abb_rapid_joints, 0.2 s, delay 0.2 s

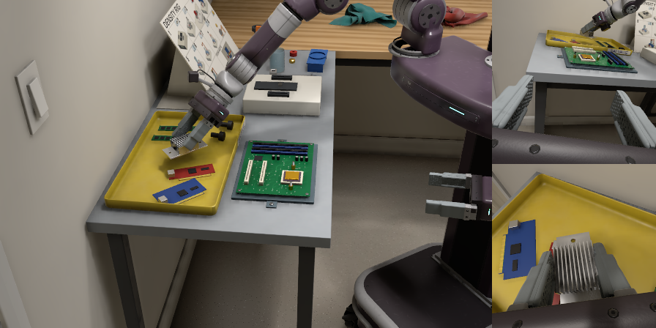R joints 12 37 60 37 -72 -14 -119, 689 -272 874, 77 7 -63, 9 -100 0, 47. L joints 59 61 32 117 -101 -79 149, 315 194 874, 70 -71 -7, -71 -70 -2, 94. Torso joints 687. Base. Camera 1089 895 1609, -36 -75 -55, -89 46 -3
T_ROB_R: MoveAbsJ [12.4,37.2,60.3,37.2,-72.5,-14.4,-119.0], vmax, fine, tool0;
T_ROB_R: g_MoveTo 46.6;
T_ROB_L: MoveAbsJ [59.1,61.2,32.1,116.7,-100.6,-79.3,149.0], vmax, fine, tool0;
T_ROB_L: g_MoveTo 94.0;
Set_torso [686.8];
Set_base [0.0,0.0,0.0];

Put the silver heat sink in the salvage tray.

T_ROB_R: MoveAbsJ [12.9,53.0,43.5,33.9,-71.2,-5.2,-113.1], vmax, fine, tool0;
T_ROB_R: g_MoveTo 36.6;
T_ROB_L: MoveAbsJ [59.2,61.3,32.1,116.6,-100.7,-79.3,149.0], vmax, fine, tool0;
